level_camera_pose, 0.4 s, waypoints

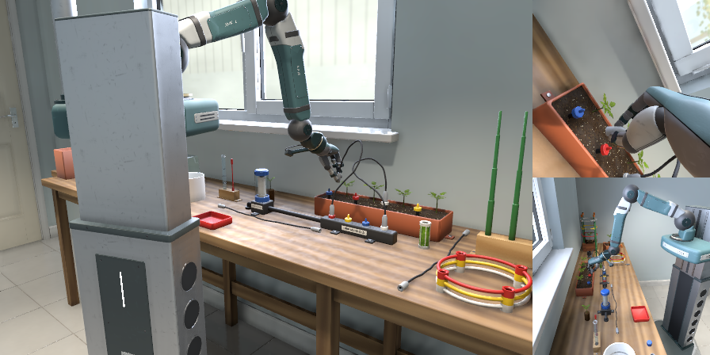R 234 304 1344, 38 92 -2, 58 -22 78, 1, tips 15 35 124, 16 58 125, 6 45 63. Base. Camera 459, -1 22 98, 100 2 0
R559576586538592498558478578001t500500500i500500500m500500500 B500500500

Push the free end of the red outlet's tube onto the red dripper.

R572577582548587485548488587000t502521492i503481492
